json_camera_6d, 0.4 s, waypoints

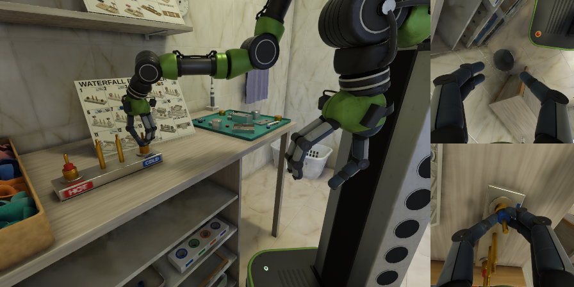R -242 -11 687, 6 95 32, 92 6 -38, 11, tips 0 -15 145, 12 13 147, -12 15 147. L 173 53 352, -35 88 33, 94 31 17, 60, tips 0 39 145, 12 -38 146, -12 -38 146. Base. Camera 314, -2 -93 -36
{"right": {"position": [-0.242, -0.011, 0.687], "rotation": [0.377, -0.318, 0.870, 0.924, 0.063, -0.377], "gripper": 0.011, "thumb": [0.000, -0.015, 0.145], "index": [0.012, 0.013, 0.147], "middle": [-0.012, 0.015, 0.147]}, "left": {"position": [0.173, 0.053, 0.352], "rotation": [-0.044, -0.366, 0.929, 0.935, 0.312, 0.168], "gripper": 0.060, "thumb": [0.000, 0.039, 0.145], "index": [0.012, -0.038, 0.146], "middle": [-0.012, -0.038, 0.146]}, "base": [0.000, 0.000, 0.000]}

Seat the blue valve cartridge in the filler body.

{"right": {"position": [-0.240, -0.009, 0.687], "rotation": [0.377, -0.319, 0.870, 0.924, 0.064, -0.376], "gripper": 0.000, "thumb": [0.000, -0.006, 0.142], "index": [0.012, 0.008, 0.145], "middle": [-0.012, 0.005, 0.143]}, "left": {"position": [0.173, 0.053, 0.352], "rotation": [-0.044, -0.366, 0.930, 0.935, 0.313, 0.168], "gripper": 0.060, "thumb": [0.000, 0.039, 0.145], "index": [0.012, -0.039, 0.147], "middle": [-0.012, -0.039, 0.147]}, "base": [0.000, 0.000, 0.000]}
